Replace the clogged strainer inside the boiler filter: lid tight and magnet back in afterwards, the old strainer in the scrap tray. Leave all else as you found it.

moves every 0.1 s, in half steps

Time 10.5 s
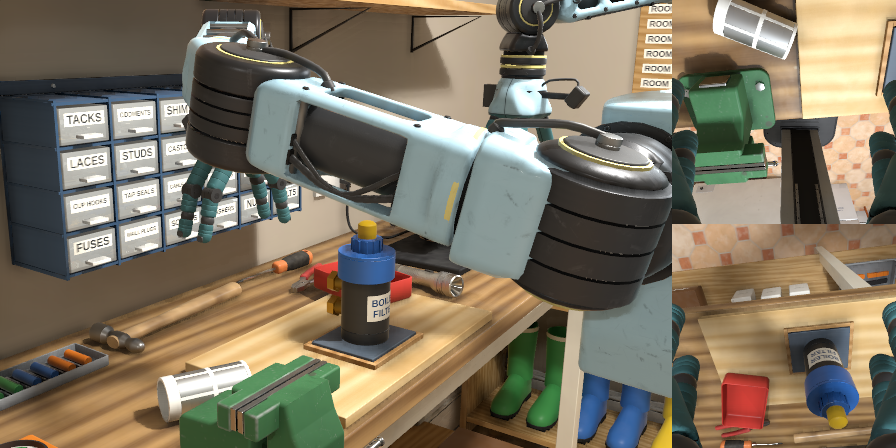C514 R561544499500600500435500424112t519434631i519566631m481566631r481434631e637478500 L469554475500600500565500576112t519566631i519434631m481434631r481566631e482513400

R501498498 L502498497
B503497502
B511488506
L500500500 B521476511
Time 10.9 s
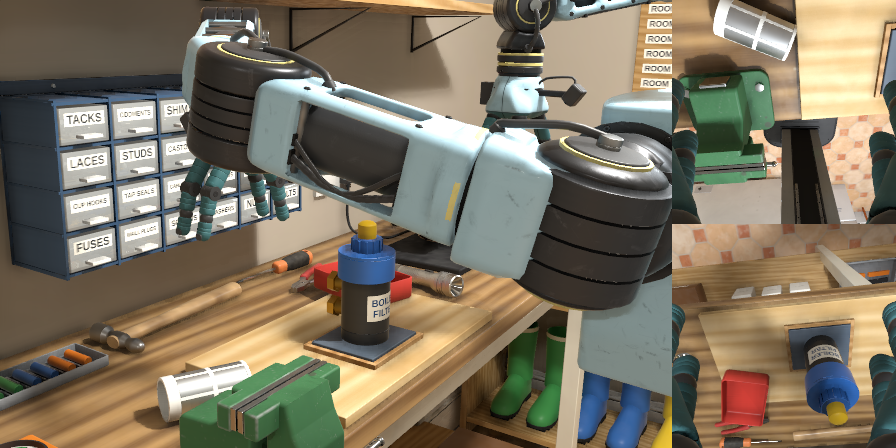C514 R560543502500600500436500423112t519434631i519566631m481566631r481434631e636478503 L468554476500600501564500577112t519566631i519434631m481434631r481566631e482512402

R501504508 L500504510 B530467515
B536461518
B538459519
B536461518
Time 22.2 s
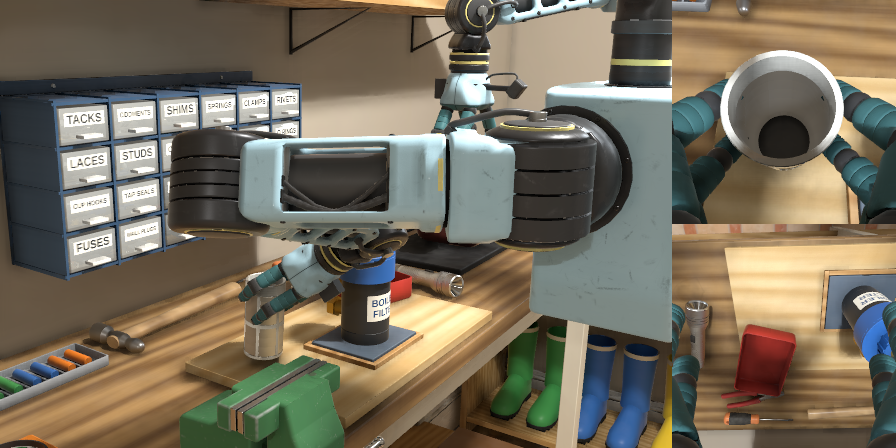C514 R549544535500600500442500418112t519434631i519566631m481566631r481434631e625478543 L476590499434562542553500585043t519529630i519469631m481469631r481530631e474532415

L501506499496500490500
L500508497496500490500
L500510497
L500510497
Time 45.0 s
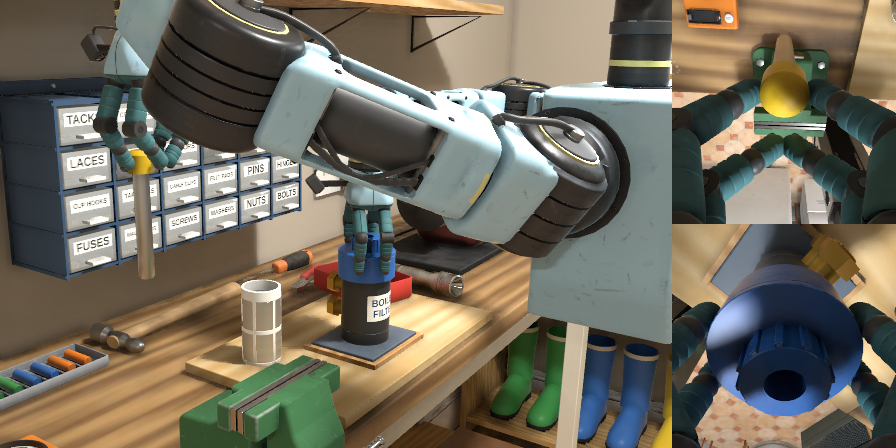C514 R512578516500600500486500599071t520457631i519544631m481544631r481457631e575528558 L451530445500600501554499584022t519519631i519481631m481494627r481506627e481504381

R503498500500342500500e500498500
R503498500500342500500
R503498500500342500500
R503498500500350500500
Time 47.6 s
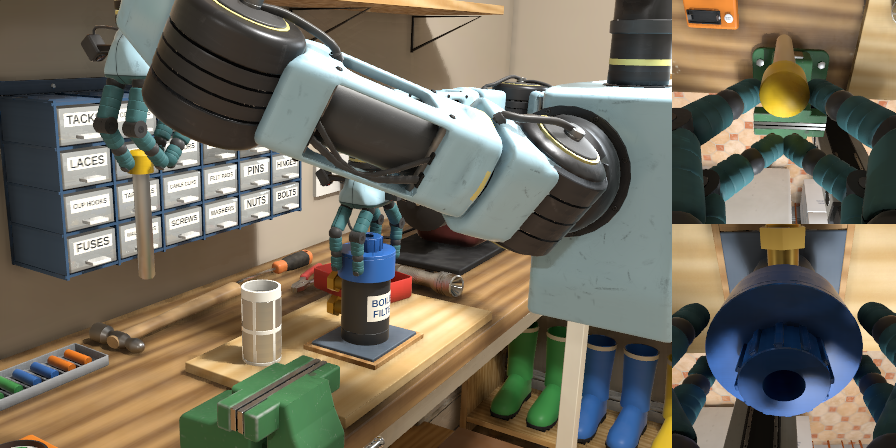C514 R512578516500600500566500575086t519449631i519551631m481551631r481449631e576527558 L451530445500600501553499585022t519519631i519481631m481494627r481506627e481504381

R503500500500654500500
R503498500500652500500
R503498500500652500500
R503498500500652500500
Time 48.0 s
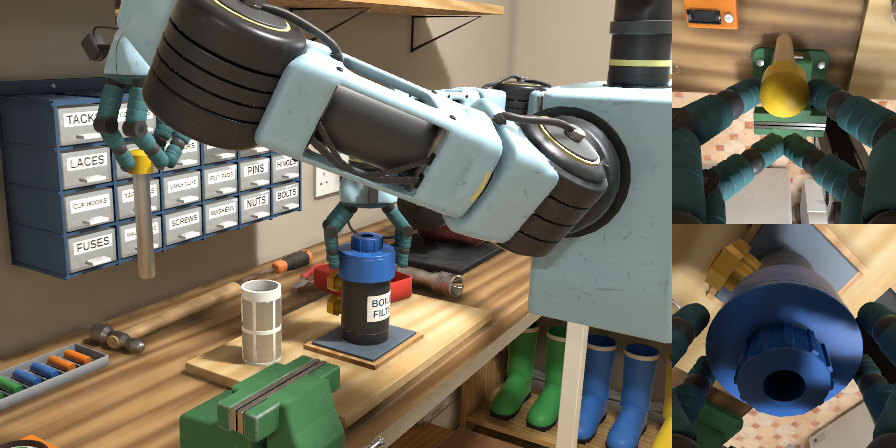C514 R512578516500600500600500499086t519449631i519551631m481551631r481449631e576527558 L451530445500600501554499584022t519519631i519481631m481494627r481506627e481504381

R503500500500652500500
R503500500500654500500e500496500
R503500500500654500500
R503498500500654500500
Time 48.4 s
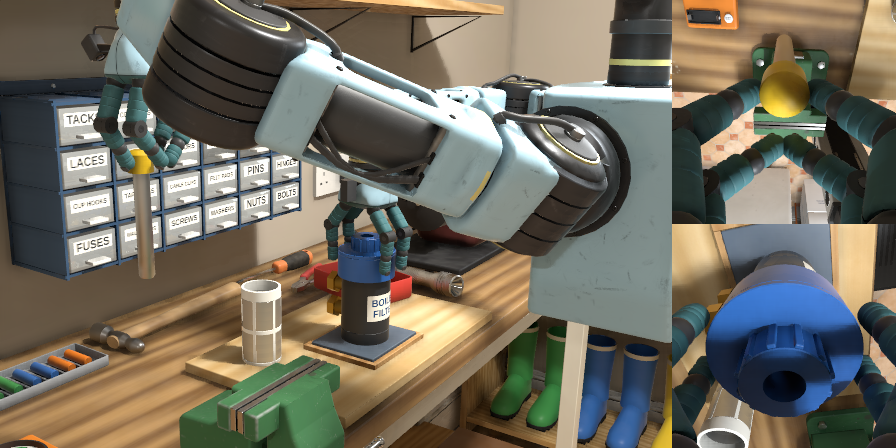C514 R512578516500600500565500424086t519449631i519551631m481551631r481449631e576526558 L451530445500600501554499584022t519519631i519481631m481494627r481506627e481504381

R503498500500652500500
R503498500500652500500
R503498500500626500500
R503498500500582500500
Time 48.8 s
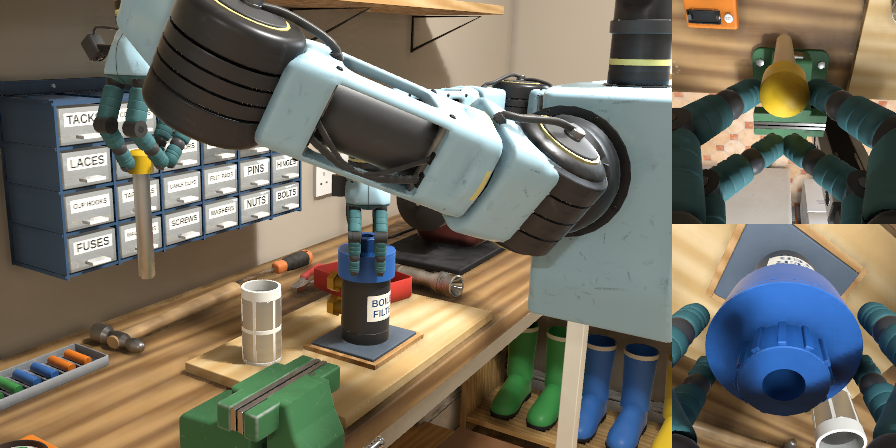C514 R512578516500600500491500400086t519449631i519551631m481551631r481449631e575526558 L451530445500600501554499584022t519519631i519481631m481494627r481506627e481504381

hold
hold
hold
hold
R506500500499498501500t500506500i500495500m500495500r500505500
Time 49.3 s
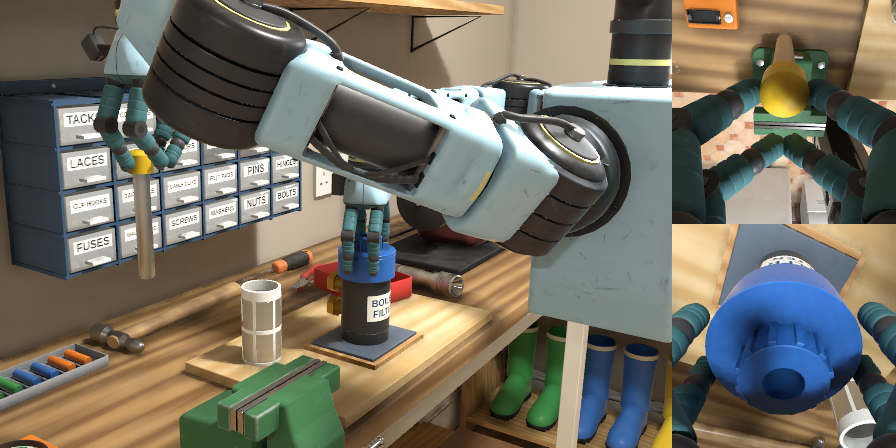C514 R511578516500600500481500402086t519449631i519551631m481551631r481449631e575526558 L451530445500600501554499584022t519519631i519481631m481494627r481506627e481504381

R506500500499494501500
R503500500500484500500t500506500i500495500m500495500r500505500
R503500500500468500500t500506500i500495500m500495500r500505500
R503498500500432500500t500501500i500495500m500499500r500505500e499494499
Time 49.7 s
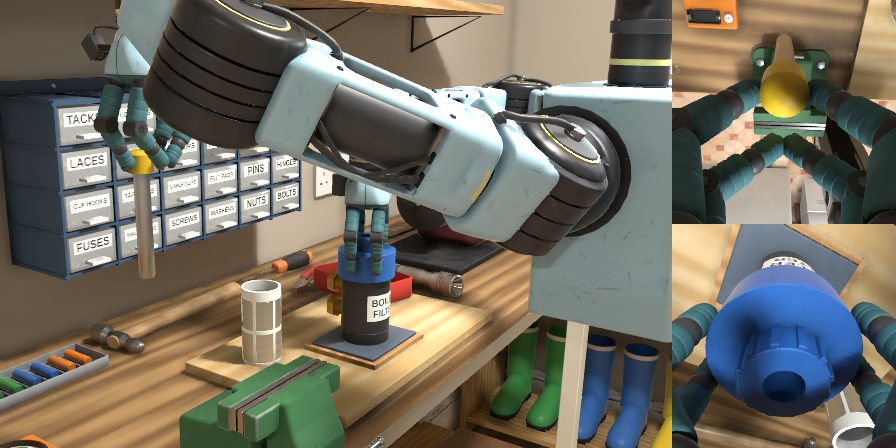C514 R512578516500600500488500401076t519455631i519546631m481547631r481454631e576526558 L451530446500600501554499584022t519519631i519481631m481494627r481506627e481504381

R503498500500394500500t500505500i500493500m500492500r500507500
R503498500500366500500t500517499i500476498m500475498r500524498
R503498500500352500500t500528497i500460493m500460493r500539493
R503498500501348501500t500531494i500455489m500455489r500544489
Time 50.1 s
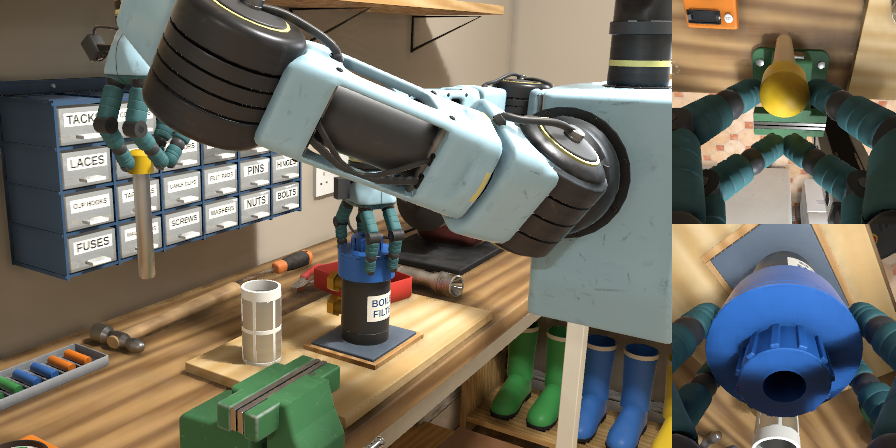C514 R512578516500600500551500414071t519457631i519544631m481544631r481456631e576526558 L451530446500600500554499584022t519519631i519481631m481494627r481506627e481504381

R503498500501348501500t499530495
R503498500500348500500
R504498498500348500500t499529495
R504498498500346500500
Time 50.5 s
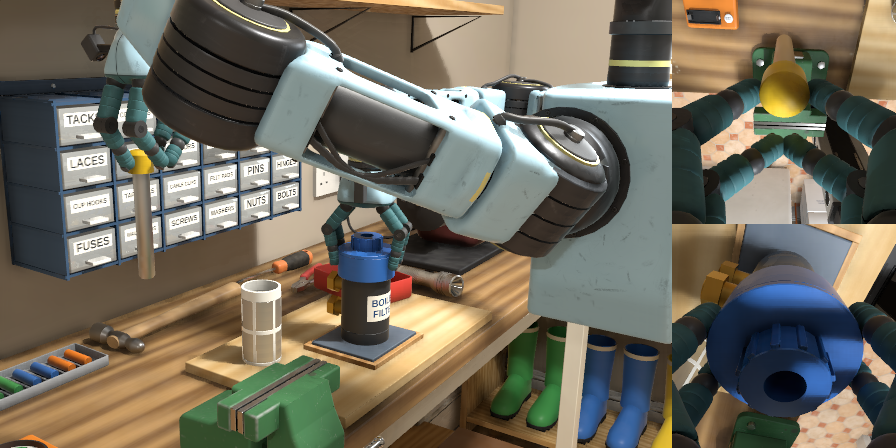C514 R512578516500600500596500472070t519458631i519544631m481544631r481457631e575527558 L451530445500600501554499584022t519519631i519481631m481494627r481506627e481504381

R504498498500346500500
R504498498500346500500e500496500
R504498498499348501500
R506498500499348501500
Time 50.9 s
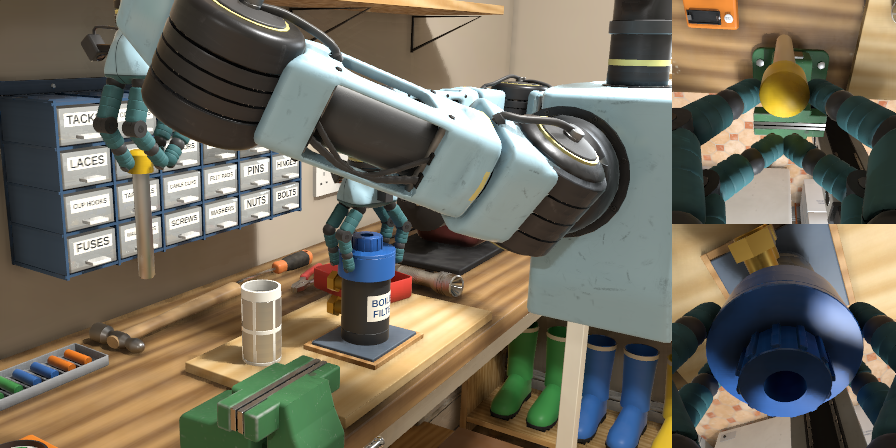C514 R511578516500600500577500564070t519458631i519544631m481544631r481457631e575527558 L451530446500600501554499584022t519519631i519481631m481494627r481506627e481504381

R506498500500348500500
R504498501500348500500
R504498501500348500500
R504498501500348500500
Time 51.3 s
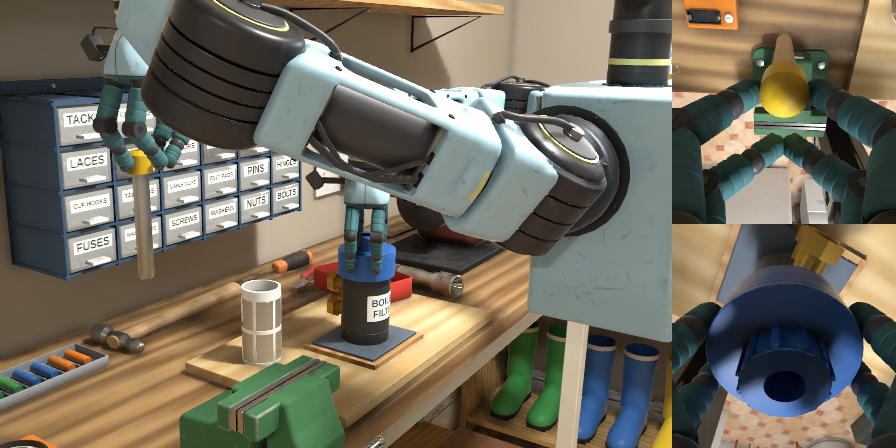C514 R512578516500600500502500600070t519458631i519544631m481544631r481457631e575527558 L451530445500600501554499584022t519519631i519481631m481494627r481506627e481504380

R504498501500346500500
R504498501500346500500
R504498501500346500500
R504498501500348500500
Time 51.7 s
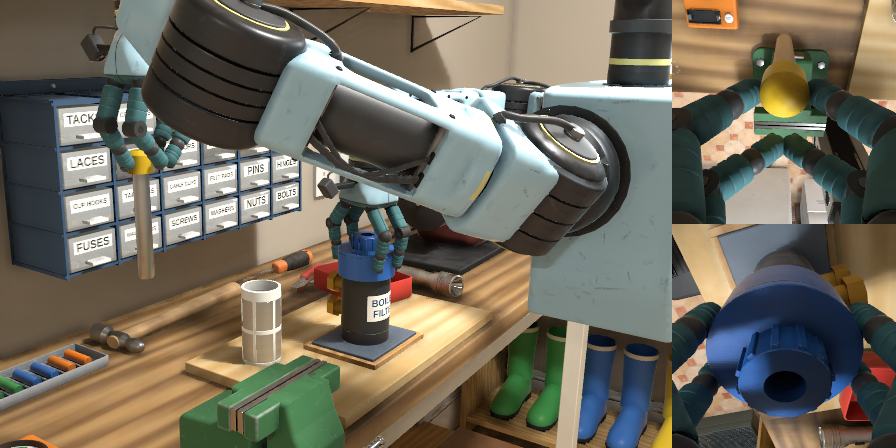C514 R512578516500600501425500567070t519458631i519544631m481544631r481457631e575528558 L451530445500600501554499584022t519519631i519481631m481494627r481506627e481504381

R503498500500356500500
R503498500500396500500
R503498500500440500500
hold
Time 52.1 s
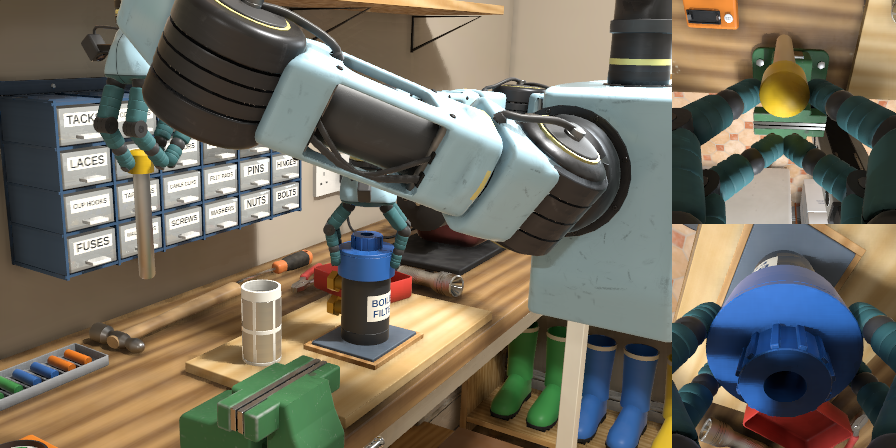C514 R512577516500600500401500511070t519458631i519544631m481544631r481457631e576528558 L451530445500600501554499584022t519519631i519481631m481494627r481506627e481504381

hold
hold
hold
R503498500500502500500t499515499i500477498m500477498r500523498
R503498500500506500500t500499500i500499500m500499500r500499500
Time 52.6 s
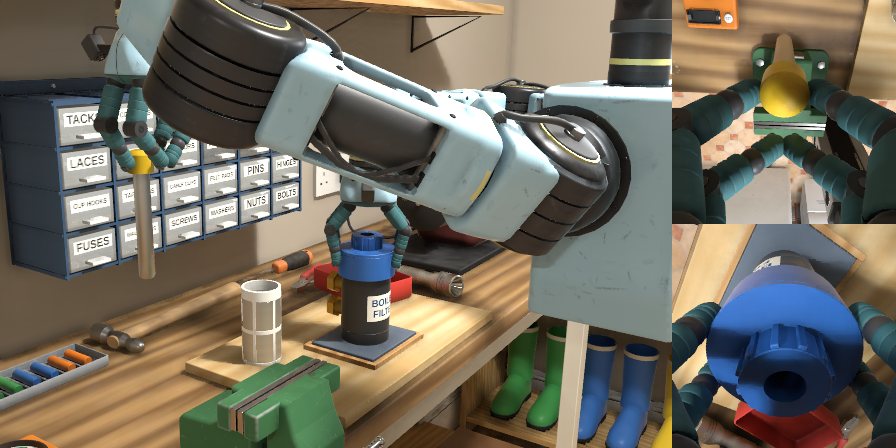C514 R512577516500600500400500505071t519457631i519544631m481544631r481456631e576528558 L451530446500600501554499584022t519519631i519481631m481494627r481506627e481504381

R503498500500516500500t500498500i500502500m500502500r500498500
R503498500500532500500t500496500i500504500m500504500r500496500
R503500500500570500500t500493500i500507500m500507500r500494500e499494499
R503500500500606500500t499493500r500494500
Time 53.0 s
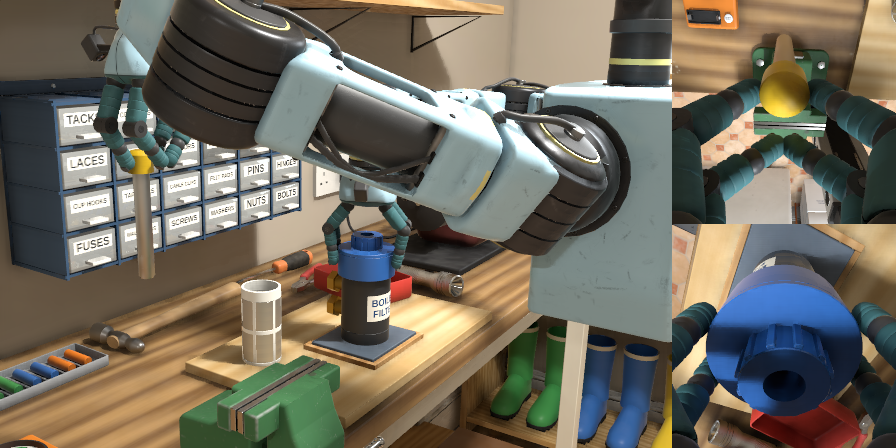C514 R512577516500600500402500522080t519453631i519548631m481548631r481452631e575528558 L451530445500600501554499584022t519519631i519481631m481494627r481506627e481503381

R503500500500634500500t499496500i500503500m500502500r500497500
R504498501499646501500t499500500
R504498501499652501500i500499500
R504498501500652500500
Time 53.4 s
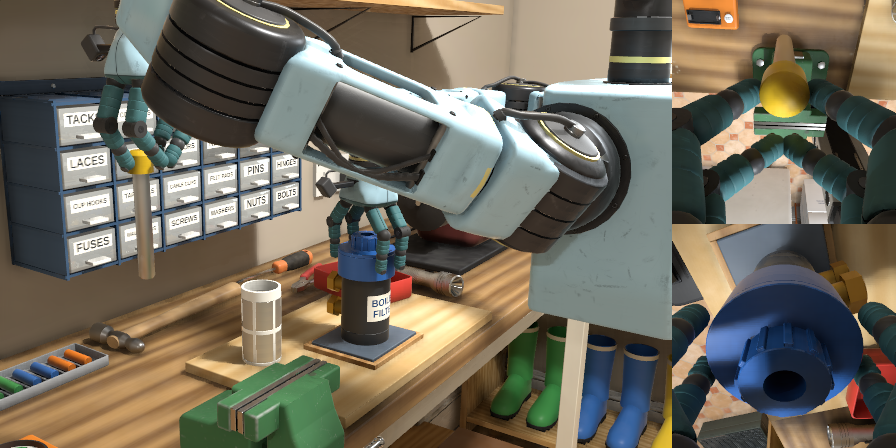C514 R512577516500600500446500584086t518449631i519551631m481551631r481449631e576527558 L451530445500600501554499584022t519519631i519481631m481494627r481506627e481503380

R503500500500654500500e499494499 Le500500506
R503500500500652500500
R503498500501654501500
R503498500500652500500
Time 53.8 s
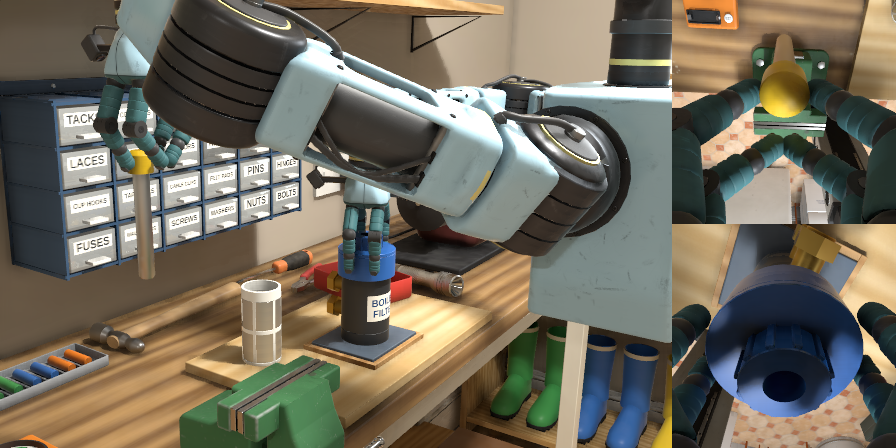C514 R512578516500600500518500598085t518449631i519551631m481551631r481449631e576527558 L451530445500600501554499584022t519519631i519481631m481494627r481506627e481503381

R503498500500652500500
R503500500500652500500
R503500500500654500500
R503500500500654500500
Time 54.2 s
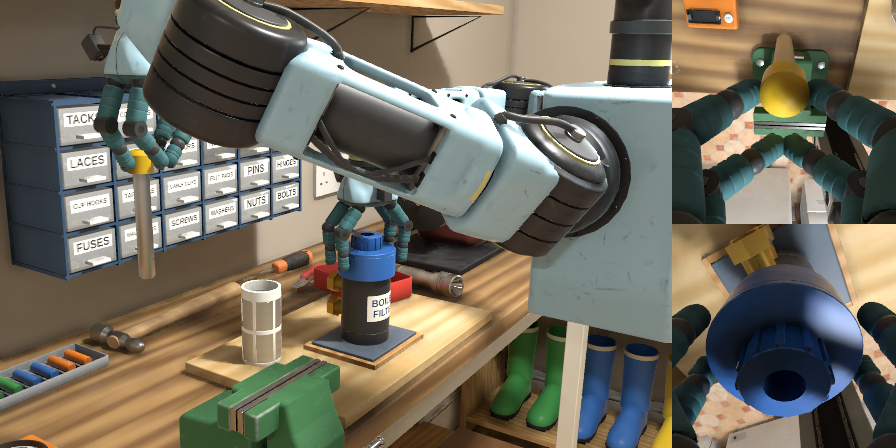C514 R512577516500600500586500551085t518449631i519551631m481551631r481449631e576527558 L451530445500600501554499584022t519519631i519481631m481494627r481506627e481503381

R503498500500654500500
R504498501500652500500e499492499
R504498501500652500500
R503500500500652500500
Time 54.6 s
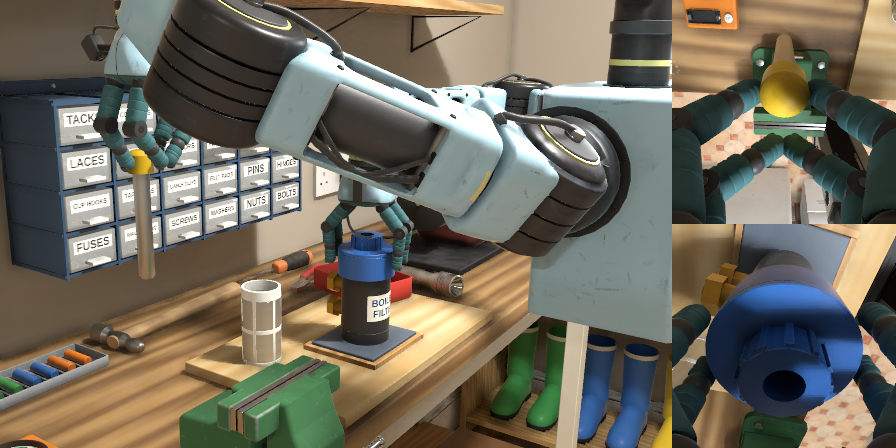C514 R512577516500600500595500468085t518449631i519551631m481551631r481449631e576526558 L451530445500600501554499584022t519519631i519481631m481494627r481506627e481503381

R503500500500652500500
R503500500500652500500
R503498500500654500500
R503498500500646500500
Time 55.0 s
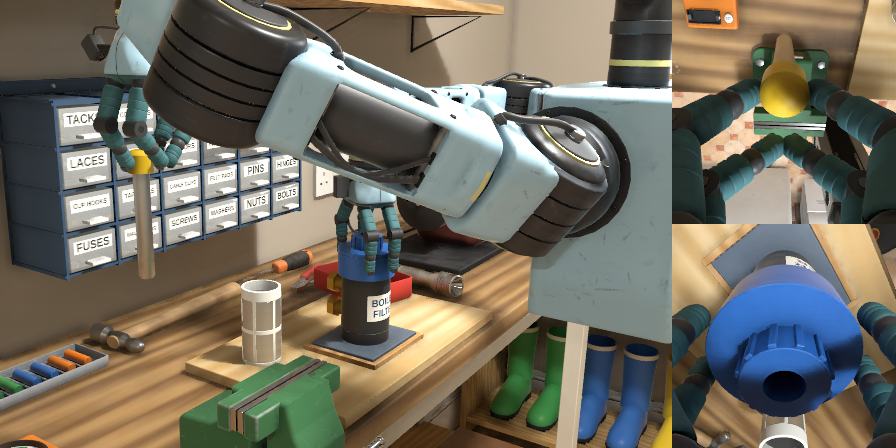C514 R512577516500600500527500404085t518449631i519551631m481551631r481449631e576526558 L451530445500600501554499584022t519519631i519481631m481494627r481506627e481503381

R503498500500606500500
hold
hold
hold
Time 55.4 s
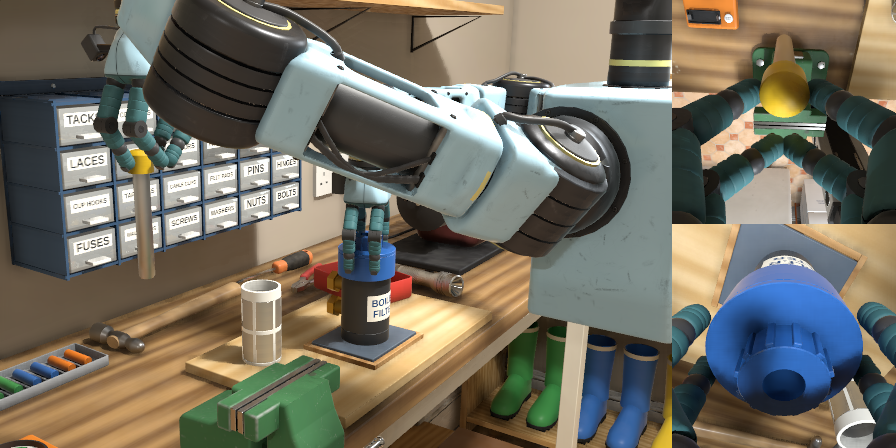C514 R512577516500600500482500402085t518449631i519551631m481551631r481449631e576526558 L451530445500600501554499584022t519519631i519481631m481494627r481506627e481503381

hold
hold
Rt500506500i500495500m500495500r500505500
R503500500500496500500
R503500500500486500500t500506500i500495500m500495500r500505500
